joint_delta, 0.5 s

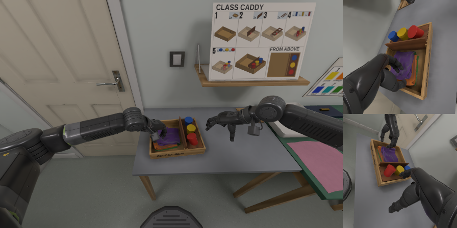R joints 81 69 -83 115 90 -52 -9, 428 -225 163, -1 0 -100, 59 81 0, 96, tips 15 -10 124, 24 104 125, 6 105 126, -10 40 66, -21 39 60. L joints 70 39 -82 110 56 -61 30, 449 65 91, -5 5 -100, -72 69 7, 31, tips 15 -24 124, 24 -69 126, 6 -70 125, -10 -40 66, -22 -39 59. Torso joints 297. Base. Head 0 42. Camera 94 -1 611, 72 0 -70, 0 -100 0

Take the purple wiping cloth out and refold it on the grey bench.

Rt500500500i500500501m500500500r500500500l500500499 L488499496492488511498499t500500500i500500500m500500500r500499500l500500500 B500500500
